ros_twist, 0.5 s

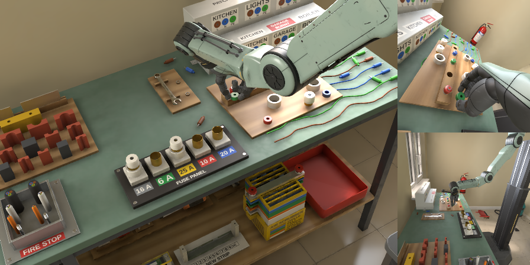R 611 -1 72, 0 0 -100, -31 -95 0, 18, tips 20 35 148, 31 73 150, 8 71 149, -13 48 72. Base. Camera -283 536 975, 64 -29 -71, -47 -88 -6

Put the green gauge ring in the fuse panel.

twist: {linear: {x: 0.000, y: 0.000, z: 0.008}, angular: {x: 0.00, y: 0.00, z: 0.00}}
gripper: {position: 0.003}
thumb: {thumb_x: -0.002, thumb_y: -0.002, thumb_z: 0.002}
index: {index_x: -0.001, index_y: 0.000, index_z: 0.000}
middle: {middle_x: 0.001, middle_y: 0.000, middle_z: 0.000}
ring: {ring_x: 0.000, ring_y: 0.004, ring_z: -0.006}
cmd_vel: {linear: {x: 0.000, y: 0.000}, angular: {z: 0.000}}
